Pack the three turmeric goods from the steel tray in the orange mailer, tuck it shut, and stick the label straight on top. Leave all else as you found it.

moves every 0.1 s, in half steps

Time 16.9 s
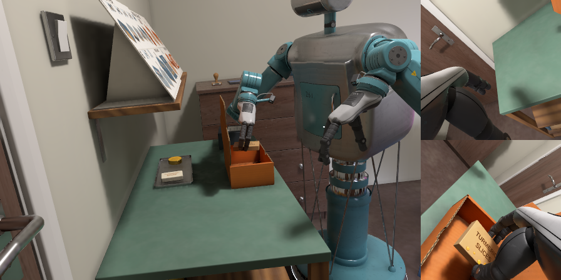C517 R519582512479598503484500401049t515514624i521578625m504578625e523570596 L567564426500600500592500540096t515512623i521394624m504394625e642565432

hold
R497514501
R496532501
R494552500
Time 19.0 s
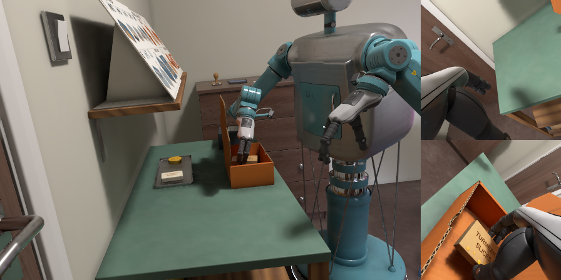C517 R517594512478597502484498401049t515514624i521578625m504578625e525572602 L567563426500600500592500540096t515512623i521394624m504394625e642564432

R500500500e493492502
Re479478506
Re470464509
Re468462509
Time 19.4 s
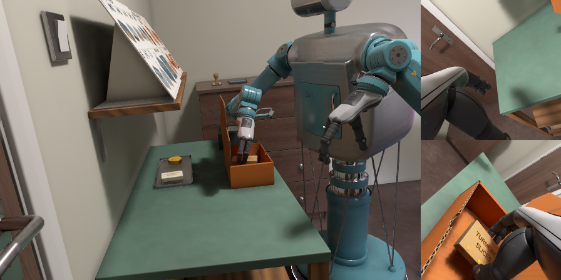C517 R517594512477597502484498401049t515514624i521578625m504578625e521568603 L567563426500600500592500540096t515512623i521394624m504394625e642564432

hold
hold
hold
R504516501501500498500
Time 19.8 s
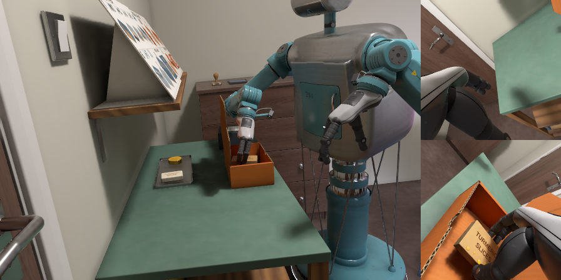C517 R517594512477597502484498401049t515514624i521578625m504578625e519565604 L567563426500600500592500540096t515512623i521394624m504394625e642564432

R505534504501500496500
R505538504503500497500
R503534503
R502528501
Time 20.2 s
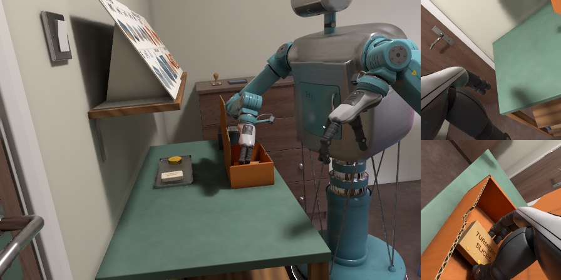C517 R518601512479598503483500401049t515514624i521578625m504578625e521568605 L567563426500600500592500540096t515512623i521394624m504394625e642564432

R502522501
R500512500
Rt501514498i499491499m501494499
Rt500505500i500497500m500498500
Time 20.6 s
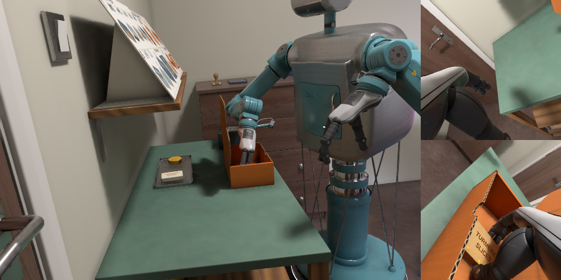C517 R518604512479598503484500401050t515514624i521578625m504579626e522569605 L567563426500600500592500540096t515512623i521394624m504394625e642564432

Rt500499500i500501500m500501500
R500500500t500499500i500501500m500501500
Rt500499500i500502500m500502500
Rt500498500i500502500m500502500
Rt500495500i500506500m500506500
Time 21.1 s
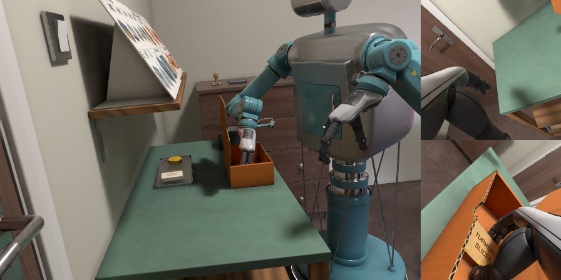C517 R518604512479598503484500401054t515511624i521581625m504581626e522569605 L567563426500600500592500540096t515512623i521394624m504394625e642564432

Rt500494500i500506500m500506500
Rt500496500
Rt500499500
hold
hold
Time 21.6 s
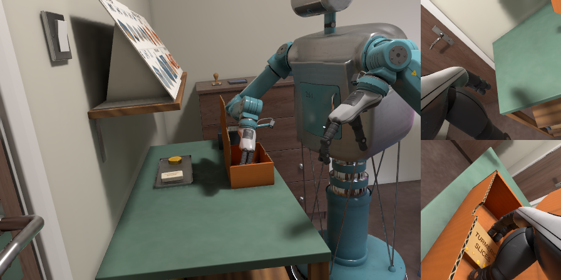C517 R518604512479598503484500401065t515507624i521586625m504587626e522569605 L567563426500600500592500540096t515512623i521394624m504394625e642564432

R500482500e490488499
R501462504499498497500
R500442519497490495500
R501430536494482492500t500503500i500497500m500497500
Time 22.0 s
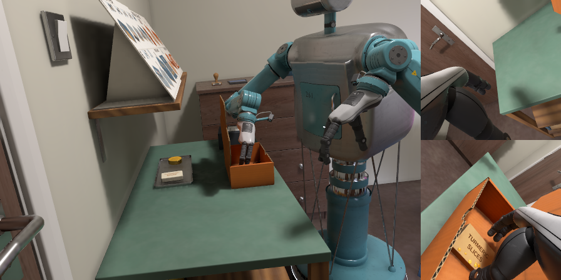C517 R518596514481598502487499401065t515507624i521587625m504587626e519565607 L567563425500600500592500540096t515512623i521394624m504394625e642564432

R498426552491474489500i500498500m500499499
R495426563488470486500t500509500i500494500m500497499
R490434570488468486500t500502500i500499500m500499500
R487446575488468486500
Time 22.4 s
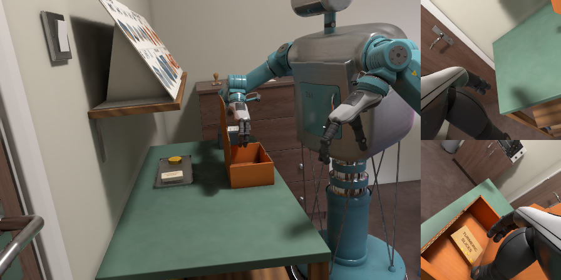C517 R517581526490599491507491401055t515513625i521582625m504584625e516555624 L567563426500600500592500540096t515512623i521394624m504394625e642564432

R482462584485468487500t500497500
R477478591483470486500
R473492598483472488500
R471504604482474490500
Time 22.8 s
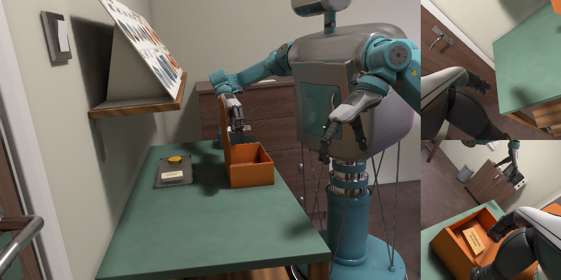C517 R514575545502598478528478406058t515510625i521584625m504584625e523547644 L567563426500600500592500540096t515512623i521394624m504394625e642564432

R468514607481478494500
R461520603480482496500
R444528583482486496500
R425536558486492498500
